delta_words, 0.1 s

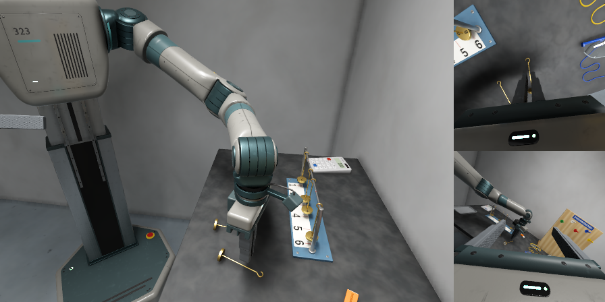R -345 152 383, 99 7 9, 11 -40 -91, 128. L 45 485 408, -2 100 2, -43 1 -90, 10. Camera 541, 0 47 88, 100 0 0

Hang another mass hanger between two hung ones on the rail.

R right 0 tipaway 0 L down 6 near 1 tipleft 3 open 1
